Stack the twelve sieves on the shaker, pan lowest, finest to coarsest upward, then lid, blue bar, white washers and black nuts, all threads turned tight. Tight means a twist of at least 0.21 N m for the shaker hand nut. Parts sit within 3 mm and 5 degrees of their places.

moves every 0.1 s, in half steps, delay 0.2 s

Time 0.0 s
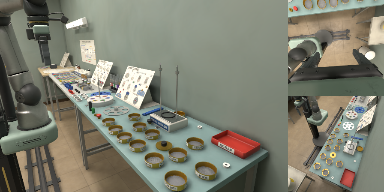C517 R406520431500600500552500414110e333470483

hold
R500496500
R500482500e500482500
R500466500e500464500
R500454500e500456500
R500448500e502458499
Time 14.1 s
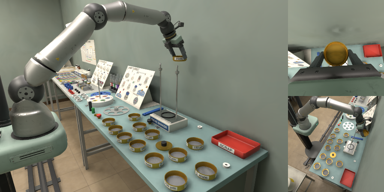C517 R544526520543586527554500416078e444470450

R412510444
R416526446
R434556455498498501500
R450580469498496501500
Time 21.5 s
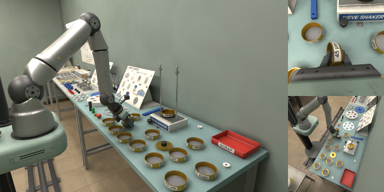C517 R475621504545582536562501421023e438483477

R500502500500500500490
hold
hold
hold
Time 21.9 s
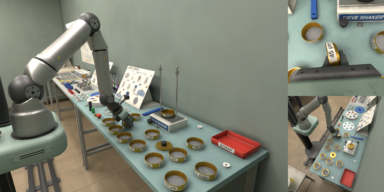C517 R475621504545582536562500421023e437483477

R501498502499500498500
R504496502497500495500
R512494504491500489500
R519494504488500486500
R523496506487500484500
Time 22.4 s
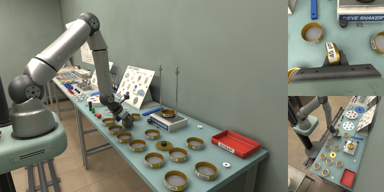C517 R477620505548581533562495421023e434483480

R525498505487500484500
R518500505489500488500
R509502503
R504502502498500497500
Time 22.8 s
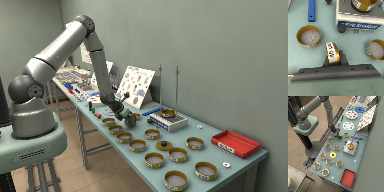C517 R481619506556578527561483422023e427486487

R500502500
hold
hold
R500502500
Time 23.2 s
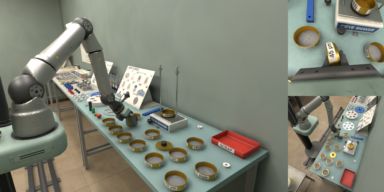C517 R482620506558578525560480423023e426487488

hold
hold
R500502500500500500533
hold
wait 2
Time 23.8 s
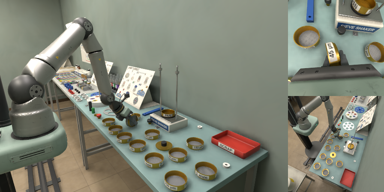C517 R482620506558578525560480423049e426487488

hold
hold
hold
R503498501502498503509
